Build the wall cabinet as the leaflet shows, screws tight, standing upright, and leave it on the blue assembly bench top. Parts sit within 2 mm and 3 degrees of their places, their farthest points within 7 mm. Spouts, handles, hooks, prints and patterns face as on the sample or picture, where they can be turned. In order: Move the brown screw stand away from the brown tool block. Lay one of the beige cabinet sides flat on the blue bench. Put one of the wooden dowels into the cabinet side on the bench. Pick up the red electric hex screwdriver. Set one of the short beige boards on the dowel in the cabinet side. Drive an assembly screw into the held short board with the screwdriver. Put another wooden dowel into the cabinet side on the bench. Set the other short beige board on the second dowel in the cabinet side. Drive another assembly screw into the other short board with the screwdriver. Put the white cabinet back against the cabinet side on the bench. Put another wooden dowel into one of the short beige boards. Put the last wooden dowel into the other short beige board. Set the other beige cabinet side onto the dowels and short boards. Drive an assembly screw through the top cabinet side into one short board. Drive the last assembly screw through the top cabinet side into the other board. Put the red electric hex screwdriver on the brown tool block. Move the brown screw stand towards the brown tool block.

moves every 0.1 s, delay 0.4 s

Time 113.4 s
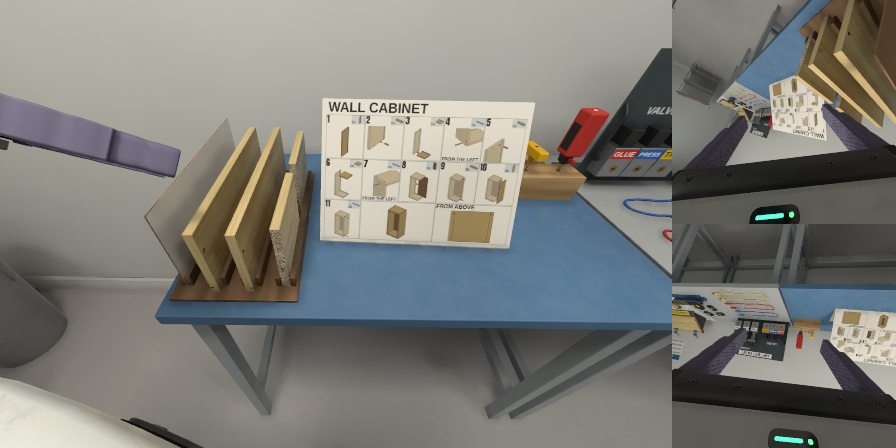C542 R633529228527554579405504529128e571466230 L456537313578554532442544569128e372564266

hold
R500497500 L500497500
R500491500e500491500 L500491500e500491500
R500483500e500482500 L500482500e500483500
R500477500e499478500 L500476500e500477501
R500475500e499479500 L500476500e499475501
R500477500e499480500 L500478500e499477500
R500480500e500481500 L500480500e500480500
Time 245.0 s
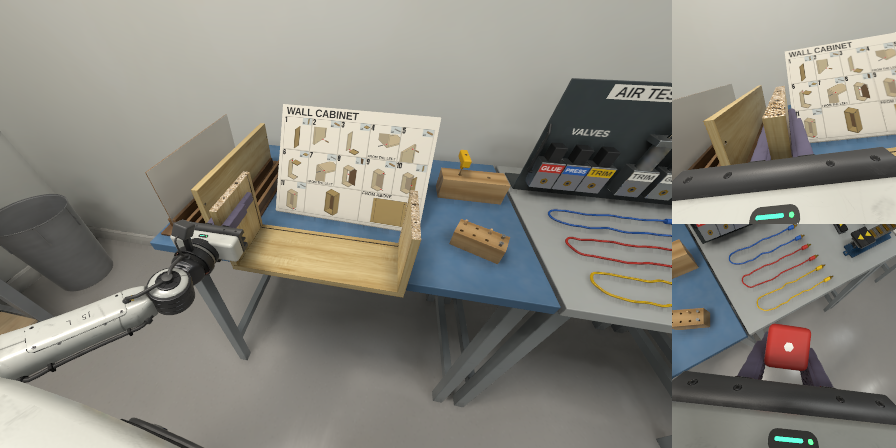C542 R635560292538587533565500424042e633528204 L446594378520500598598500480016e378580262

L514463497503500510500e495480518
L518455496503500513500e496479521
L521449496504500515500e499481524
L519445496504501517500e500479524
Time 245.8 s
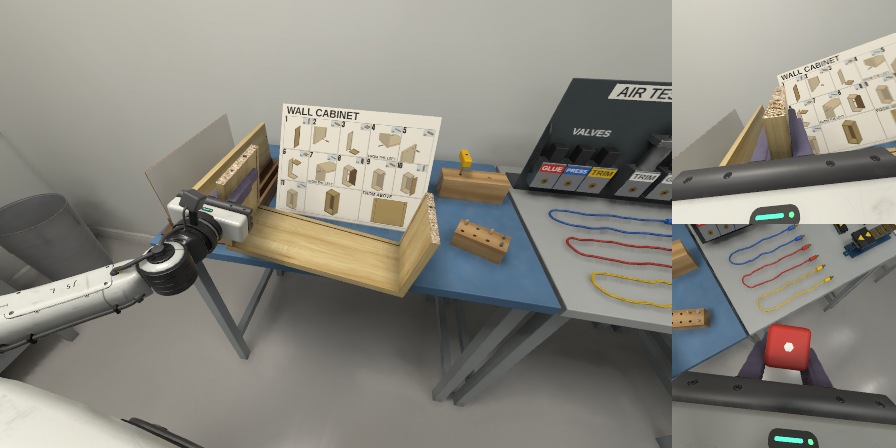C542 R635560292538587532565500424042e633528204 L455574375519500598596522481016e377570272

L503443499507501528500
L505451499508500530500
L511460498508500531500
L523474496508501531500
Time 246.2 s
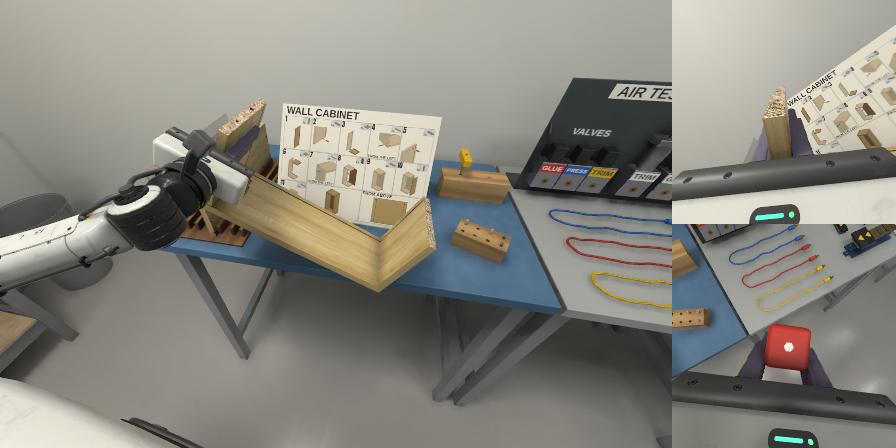C542 R635560292538587532565500424042e633528204 L460549374520501598584551483016e377561281

L535486493507501531500
L547499490506501528500
L554508489504501524500
L556514489503501519500e554507532
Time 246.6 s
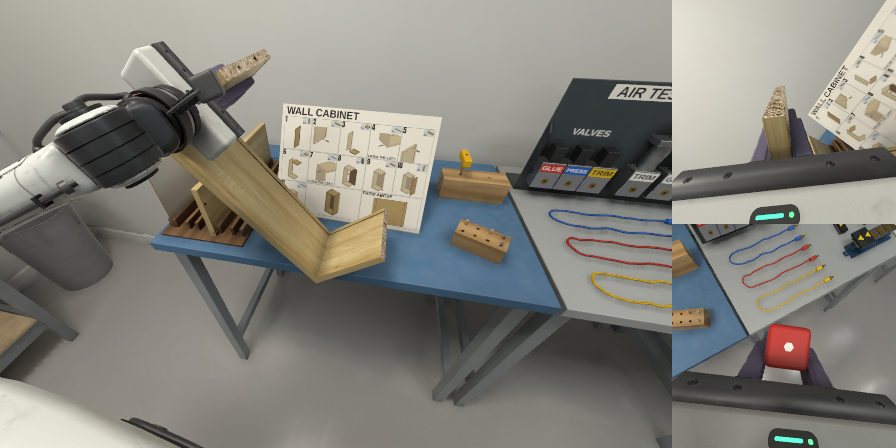C542 R635560292538587533565500424042e633528204 L462528374519500598555583489016e382556290

L556514489503501515500e554505526
L556507489502501514500e557499523
L556499488502501515500e558492520
L558500487503502518500e556488515
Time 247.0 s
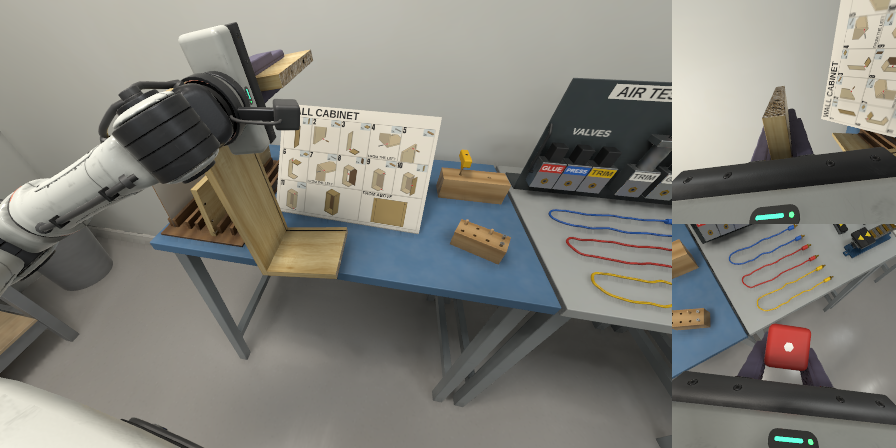C542 R635560292538587532565500424042e633528204 L481525370519499598514599498016e401560306

L558503488504502520500e555486509
L556507488503501519500e552487505
L555511488503501519500e550488500
L554516488503501519500e548490496
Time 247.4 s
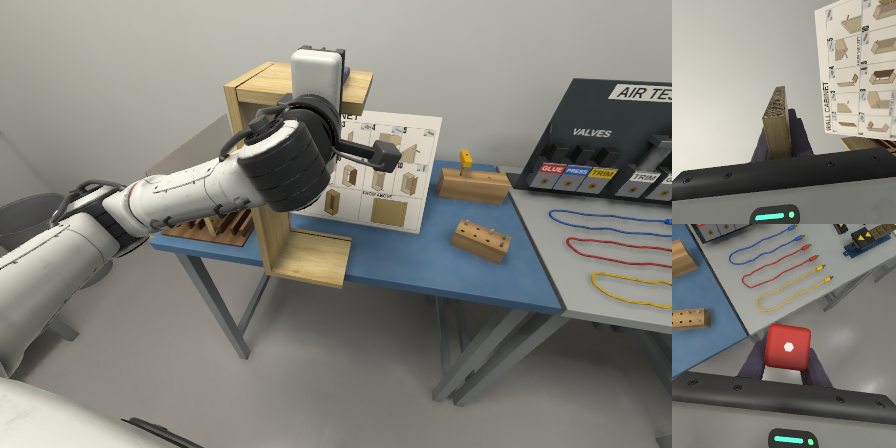C543 R635560292538587532565500424042e633528204 L506529365519499598492600502016e427560317

R498499500 L553520489503501519500e546494492
R492497504500498500500 L549527490503501521500e541496490
R482493510500497500500 L542534491504501523500e535497489
R468488517499495501500 L525546496504500525500e519504492
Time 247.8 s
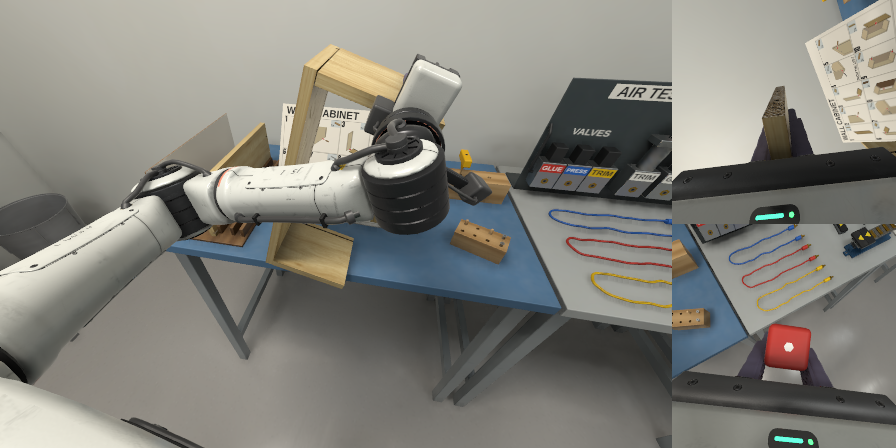C542 R635560292538587532565500424042e633528204 L531531360520499598466594507016e451555319

R455484525499492501500 L508553500504501526500e505510496
R448483528499491500500 L491558503504500525500e492514500
R446482528499491500500 L480556505503500523500e483514503
R447482528499490501500 L476553505503500520500e481513503
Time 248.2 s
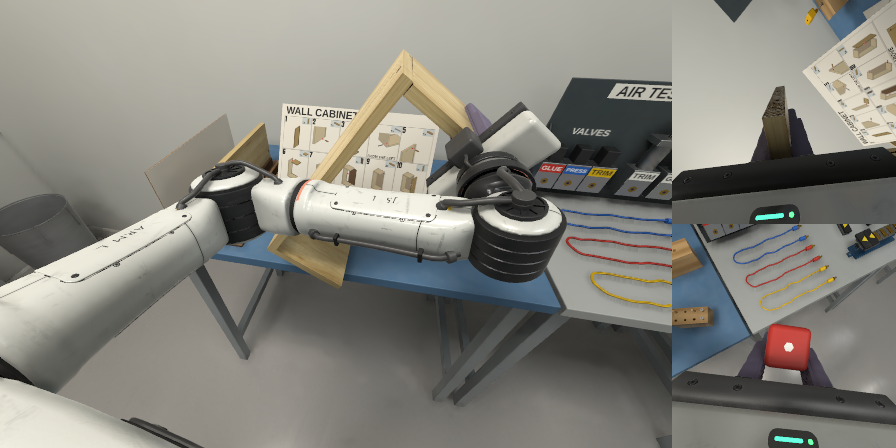C542 R631559294537587533567500426042e632527207 L553542355520499598441580513016e470553315

R447482528499490501500 L475553506503500519500e483513502
R447482528500491501500 L477552505503500518500e487514500
R447482528500491501500 L480553504503500518500e491516497
R447482528499490501500 L486553503503500518500e498518494
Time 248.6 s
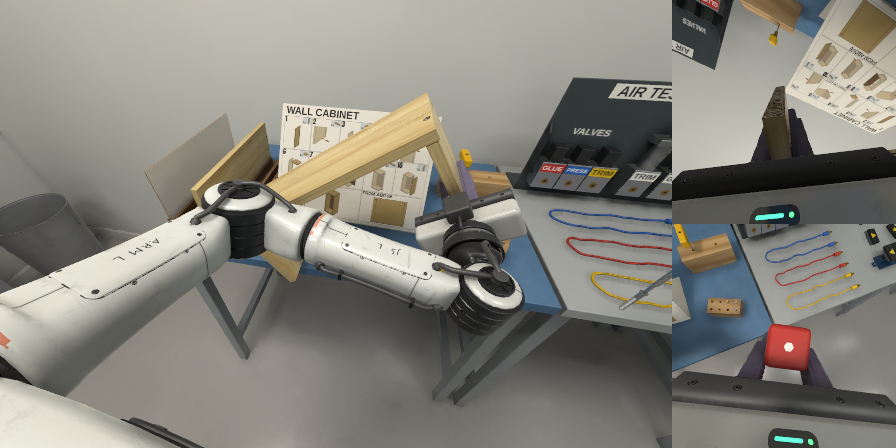C543 R609552306532588536576499435042e628519224 L553566355521499598417552518016e468558314

R447482528499490501500 L491553502503500517500e505519491
R447483528500490501500 L497548500503500515500e509518489
R447482528500490501500 L501539499502500513500e512516488
R447482527500491501500 L502526499501500509500e509512491
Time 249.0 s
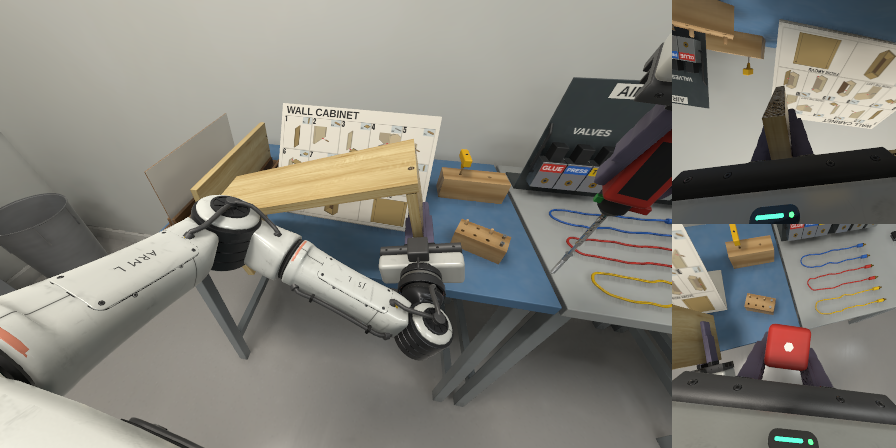C543 R586545318525589538584499447042e618511242 L543590357521499598406527520016e462565314

R448483527500491501500 L502515499500500505500e507507494
R452486525500491501500 L500505499500500503500
R459491521500493500500
R475502512501496500500
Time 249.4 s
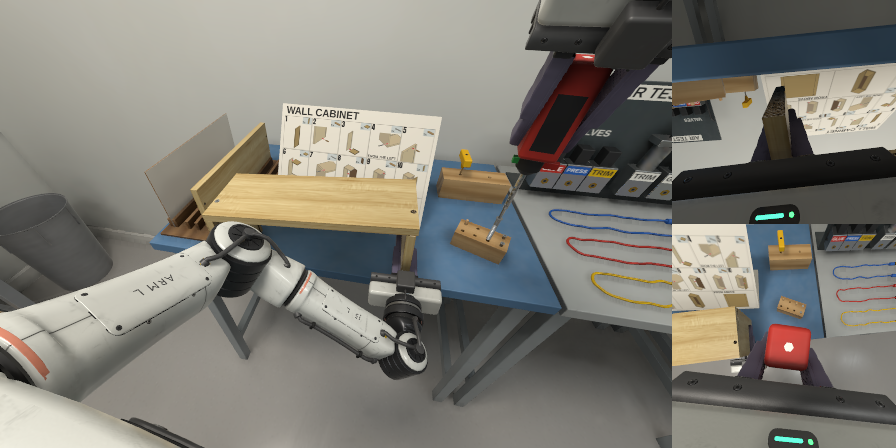C543 R562538331518590539592499460042e601504257 L541612358521500598402504521016e465573309

R491511504
R500509500501499501500
hold
hold
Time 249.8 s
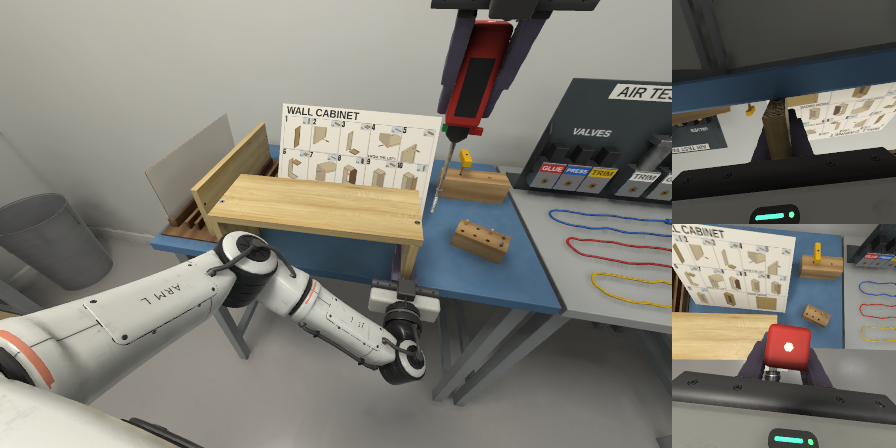C543 R541532342512591539596499472042e582500267 L542616358521500598402500521016e467575308

hold
hold
hold
hold
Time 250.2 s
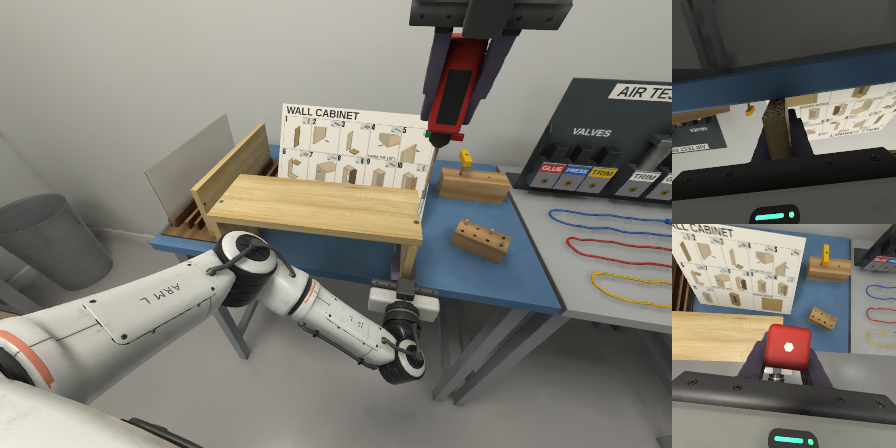C543 R539536344511591541596500474042e582502268 L541616358521500598402500521016e466575308

R501499500
hold
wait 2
L500499500500498501500
L500499500500497501500
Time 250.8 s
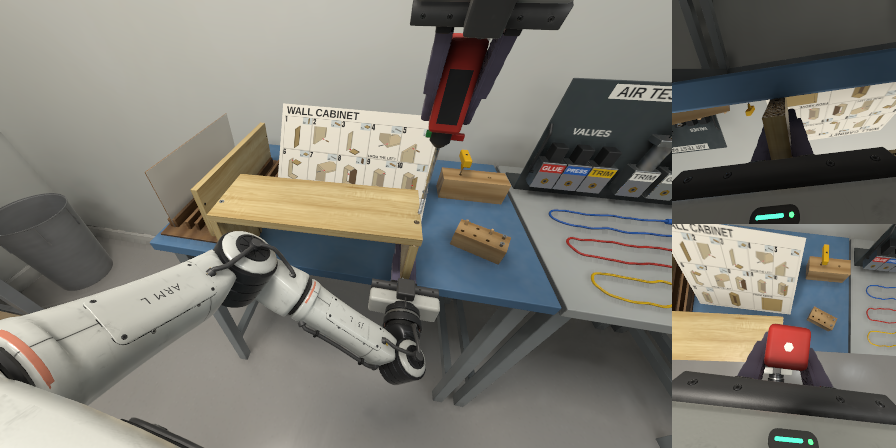C543 R539536344511591541596500474042e582502268 L541616358521500598402500521016e467575308

L500499499500497501500
hold
hold
hold
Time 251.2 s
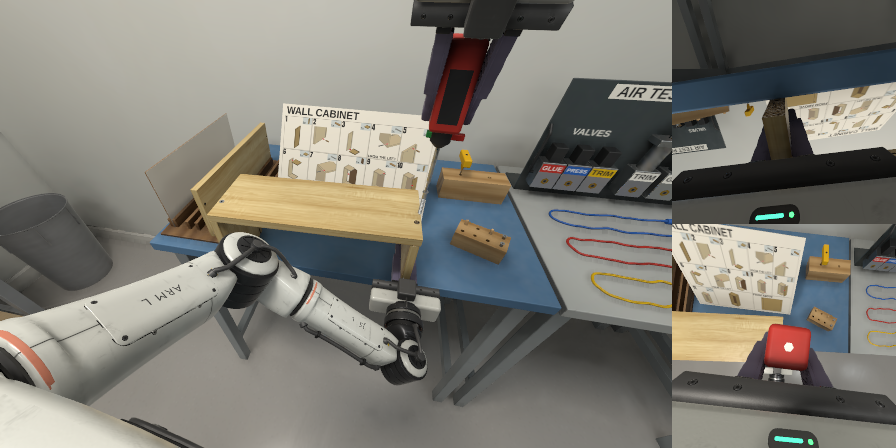C543 R539536344511591541596500473042e582502268 L542616358519500598402500519016e467575307

R499501497
R499504496499500499500
R499506496
R498506497
R499505498
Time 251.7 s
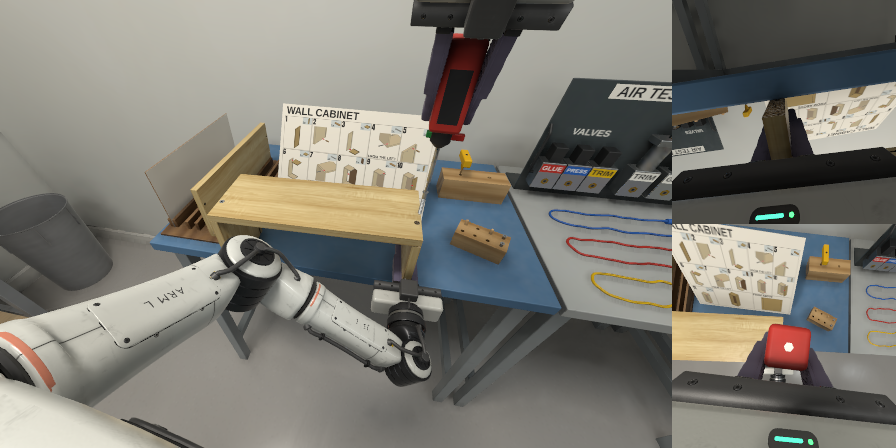C543 R539536344511591541596500474042e582502268 L541616358517500599401500517016e468576307

R500504499
R500504499
R500503499
R500501499
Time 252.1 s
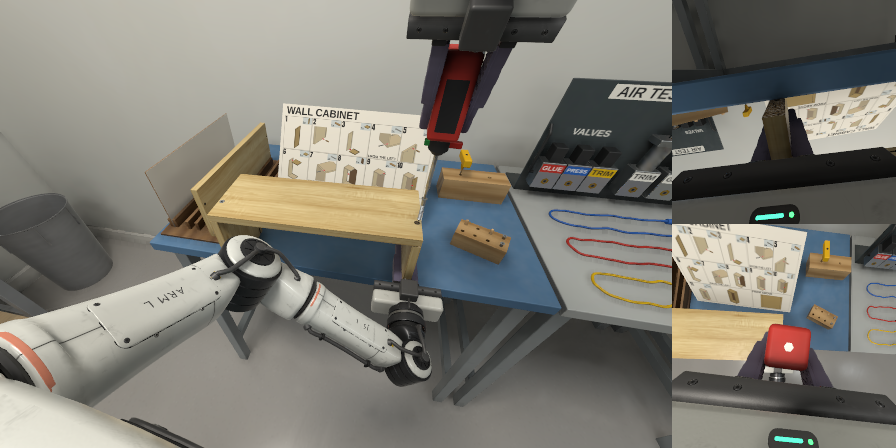C543 R539539343512591540596499474042e583503268 L541616358517500599401500517016e468576307

hold
hold
R500501499
R500503499
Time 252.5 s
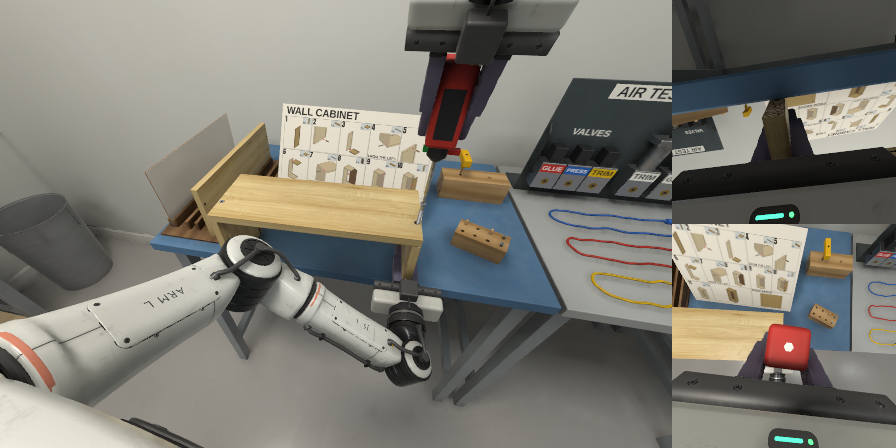C543 R539541343512591540596499474042e584504268 L541616358517500599401500517016e468576307

R500504499
R499504499
R499503499
R500503499
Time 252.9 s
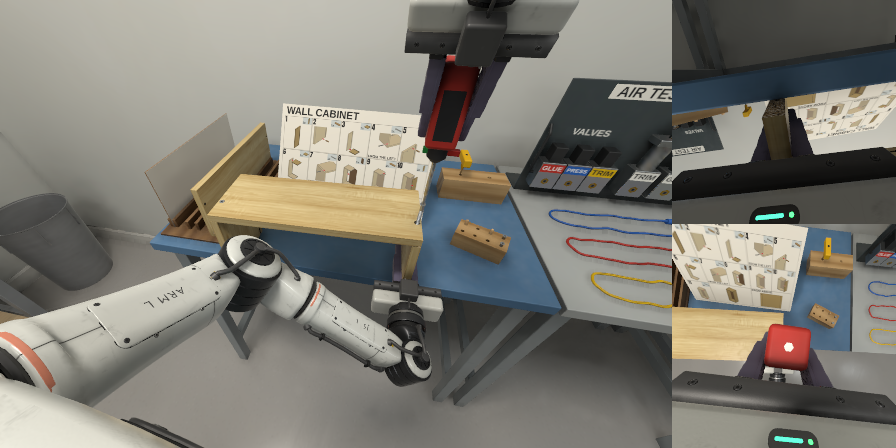C543 R539542343512591540596499474042e584504268 L541616358517500599401500517016e468576307

R500502499
R500501499
R500501499
R500502499
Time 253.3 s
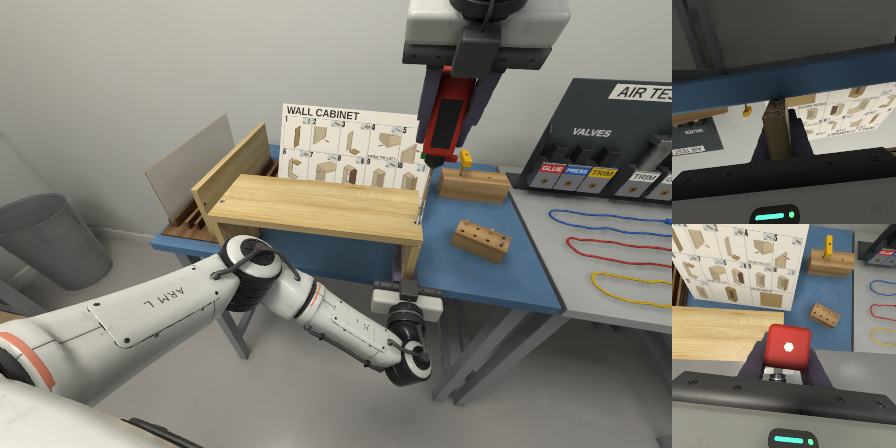C543 R539544343512591540596499473042e584505269 L541616358517500599401500517016e468576307

R500502499 L500498500500500501500
hold
R500503499
hold
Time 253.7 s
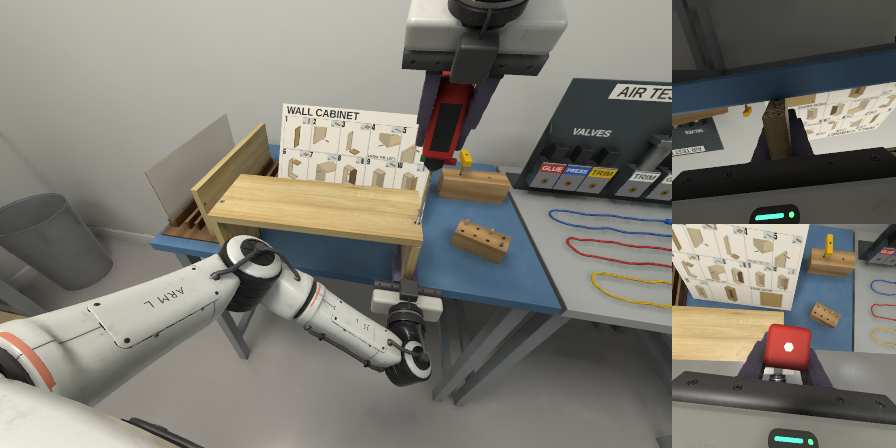C543 R539545343512591540596499473042e585506269 L541617358517500599401500517016e468576306

R500504499
hold
R500505499
hold
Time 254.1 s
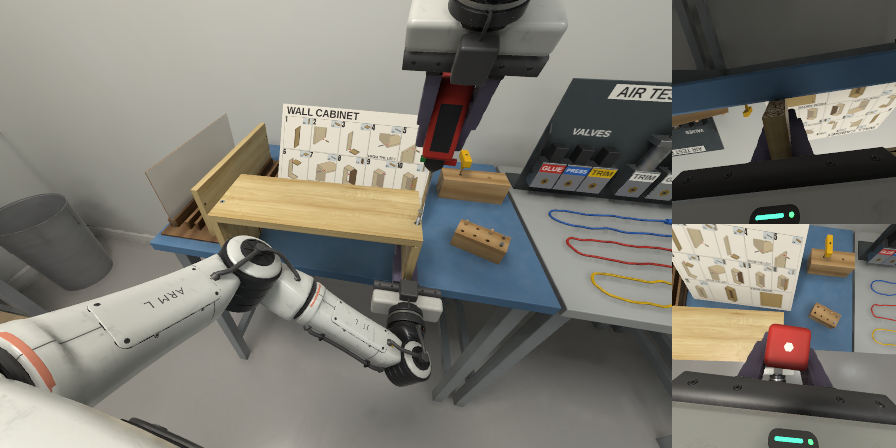C542 R539545343512591540596499473042e585506269 L541617358517500598402500517016e468576307

R500506500
hold
hold
R500506500
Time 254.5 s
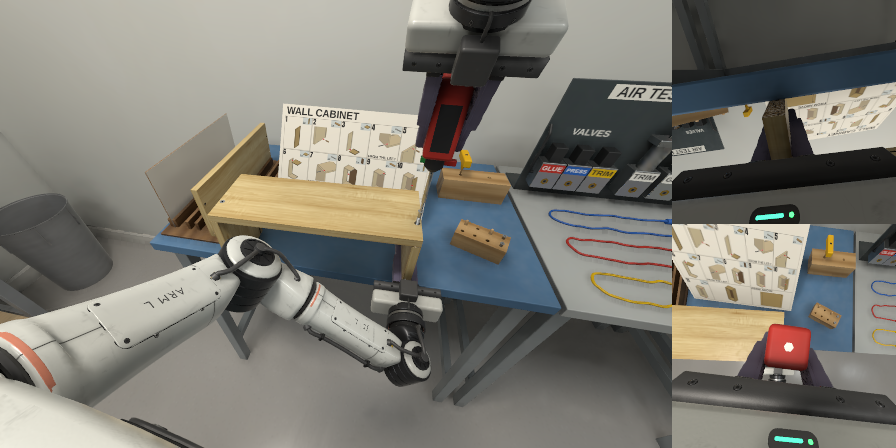C542 R539545343511591540597500474042e586506269 L541617358517500598402500517016e468576307

R500507500
hold
R500507499
R501508500
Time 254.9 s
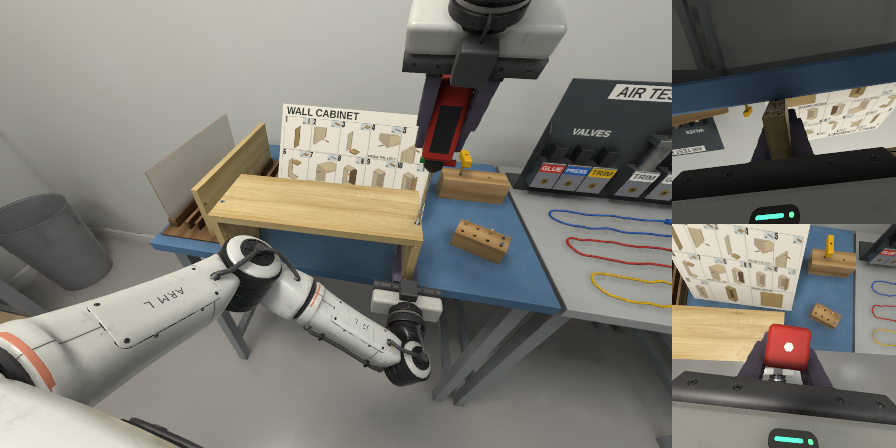C542 R539545343511591540597500474042e586506269 L542617358517500598402500517016e468576307

R501508500
hold
R500508500
R500509500
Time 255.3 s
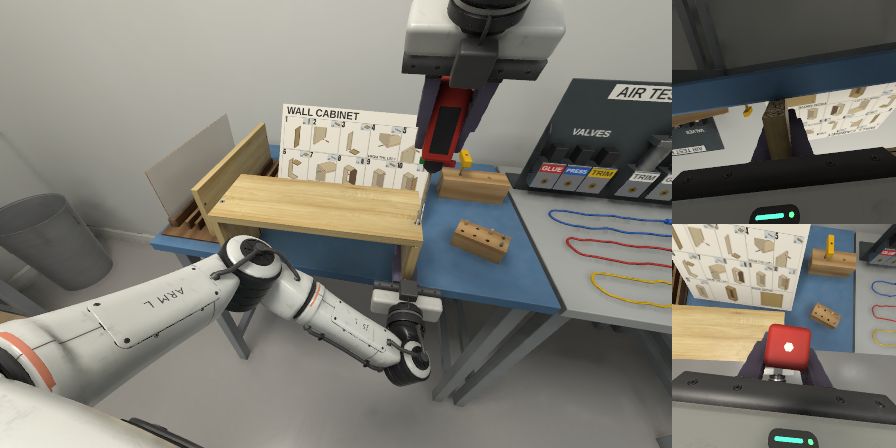C542 R539546343511591541597499474042e586506269 L542617358518500598402500518016e468576307

hold
R501509500
R501509500
R501509500
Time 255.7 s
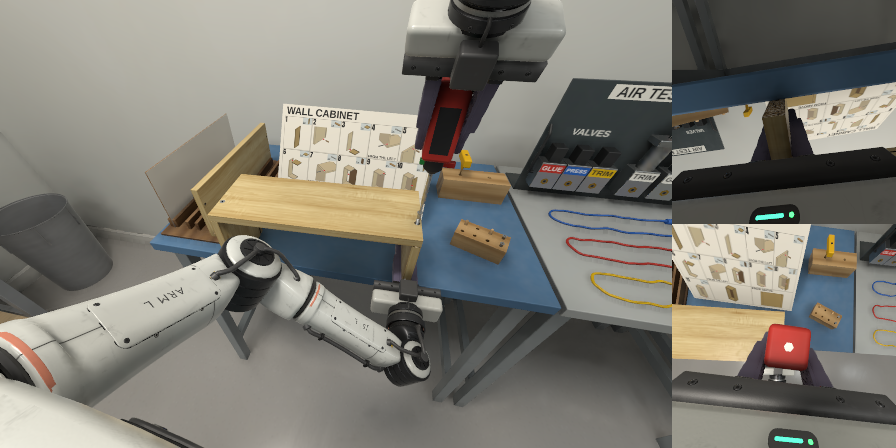C542 R539546343511591541597500474042e586507269 L542617358518500598402500518016e468576307

R501509500
R501510500
hold
R501510500
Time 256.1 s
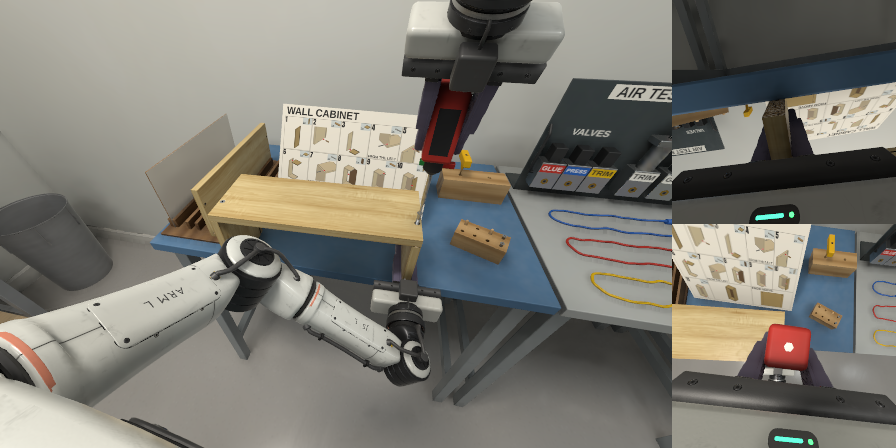C542 R539546343511591541597500475042e586507269 L542617358518500598402500518016e468576307

R501510500
R501510500
R501510500
R501510500
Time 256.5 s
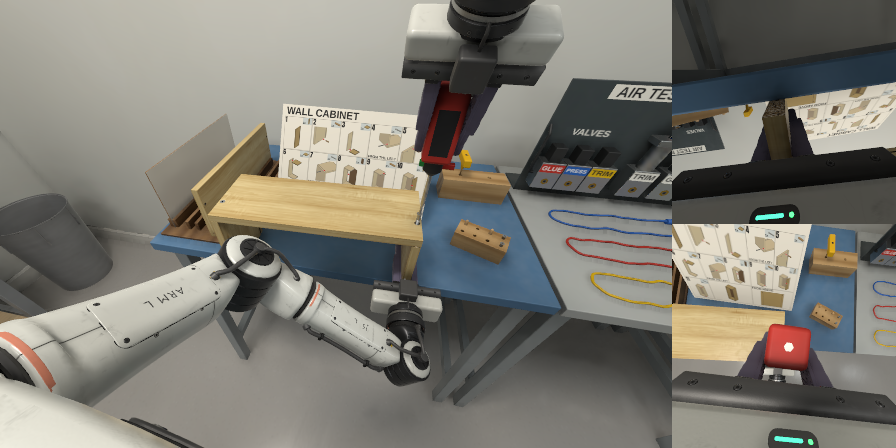C542 R539547343511591541597500475042e586507269 L542617358518500598402500518016e468576307

R501510500
R501511500
hold
R501511501
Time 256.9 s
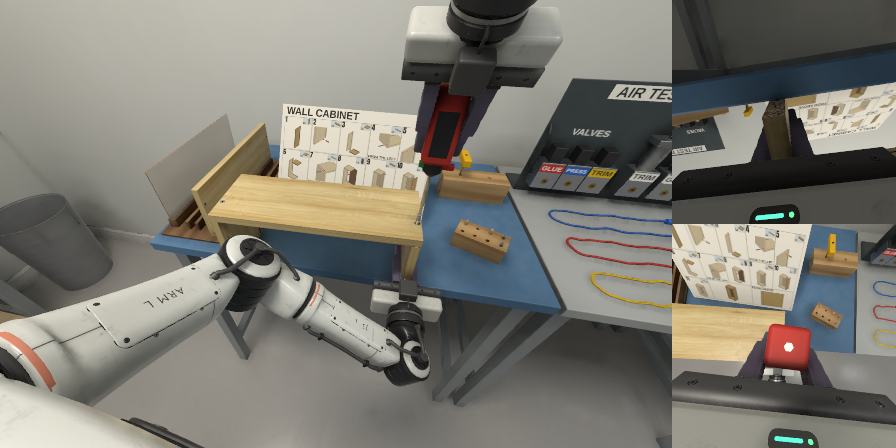C542 R539547343511591541597500475042e586507269 L542617358518500598402500518016e468576307

hold
R501511500
R501511500
hold
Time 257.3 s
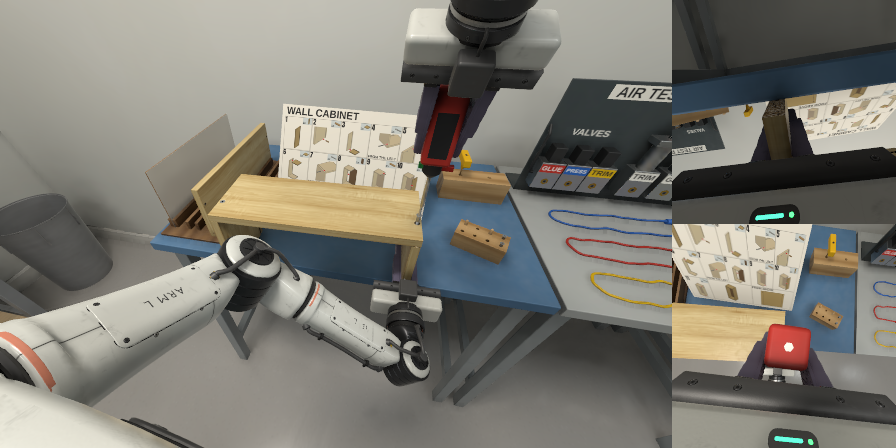C542 R539548343511591541597500475042e587507269 L542617358518500598402500518016e468576307

R502511501
R502512501
hold
R501512500
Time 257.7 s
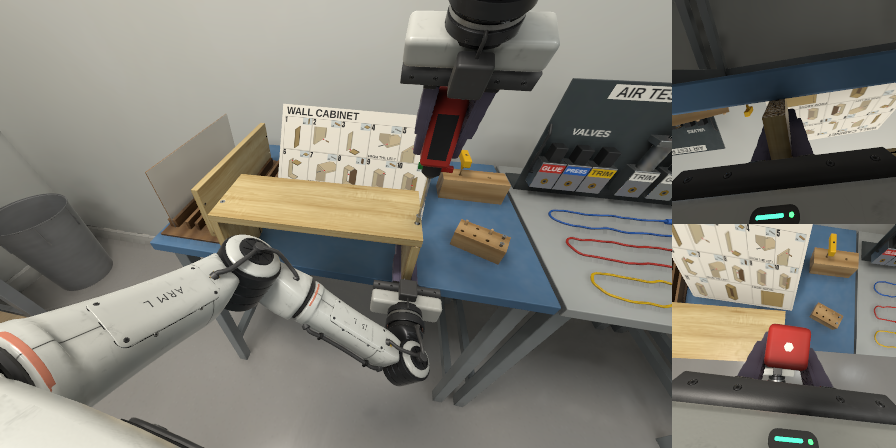C542 R538548343511591541597499476042e587508269 L542617358518500598402500518016e468576307

hold
R502512501
R502512501
hold
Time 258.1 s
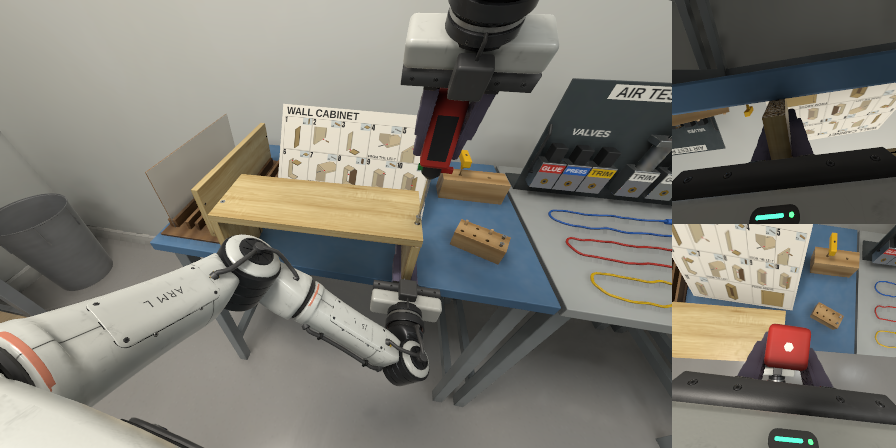C542 R539549343511591541597500476042e587508269 L542617358519500598402500519016e468576307

R501512501
R502512501
R502512501
R502512500
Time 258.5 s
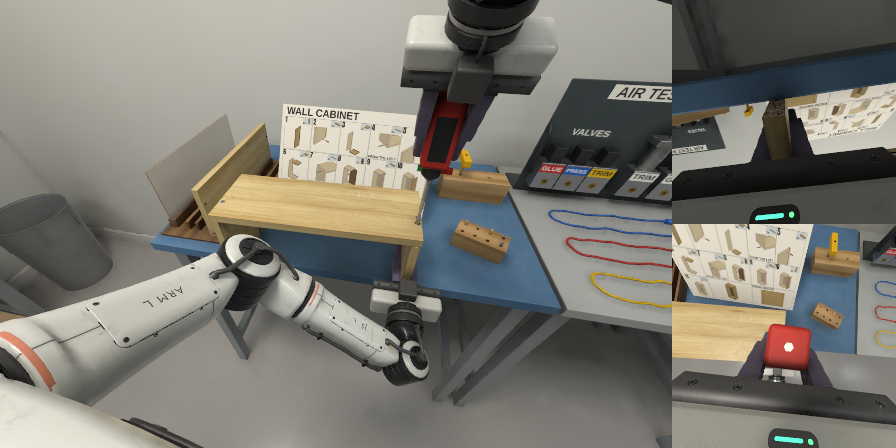C542 R539549343510591541597500476042e587508269 L542617358519500598402500519016e468576307

R502512500
R502512501
R501512501
R501512501
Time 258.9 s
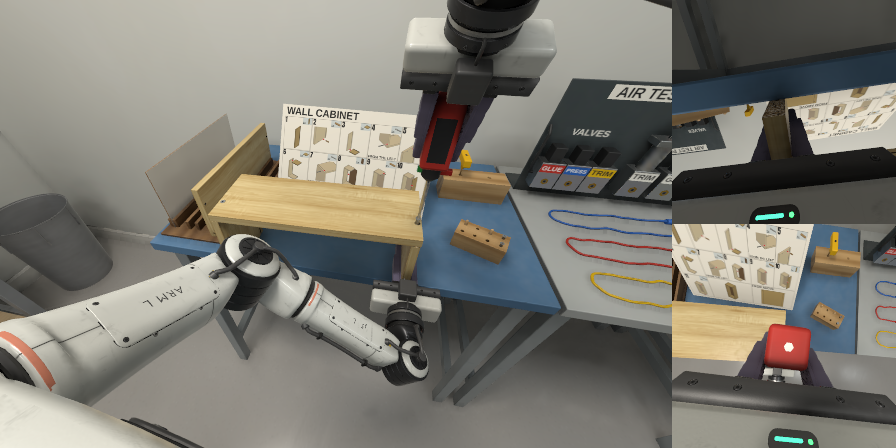C542 R539549343510591541597500476042e587508269 L542617358519500598402500519016e468576307

R502513501
hold
R502513501
hold
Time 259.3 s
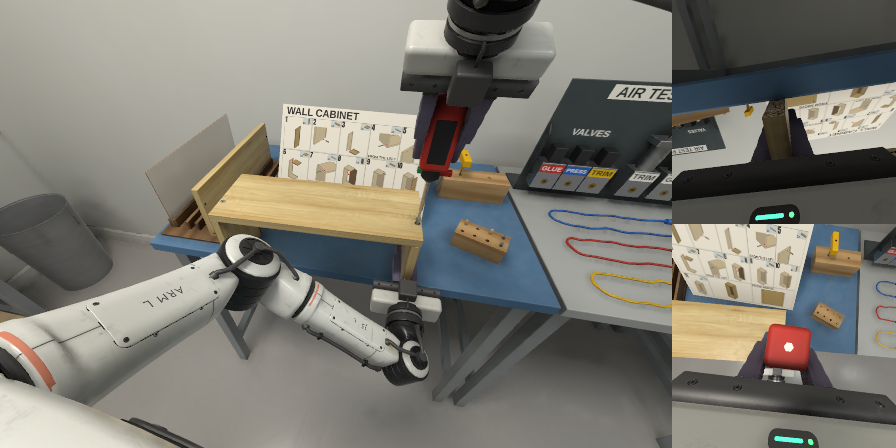C542 R538550343510591541597500476042e587509269 L542617358519500598402500519016e468576307

hold
hold
hold
hold
